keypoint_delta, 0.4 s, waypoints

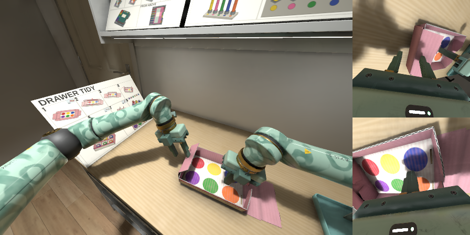R 186 423 229, -19 98 10, 88 22 -42, 0. L 20 370 306, 39 91 -17, 81 -42 -39, 46. Base. Camera 1237, 0 55 83, 100 0 0

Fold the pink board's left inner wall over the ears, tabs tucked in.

R500507501496500500504502497 L513503496496501500503498496 B500500500
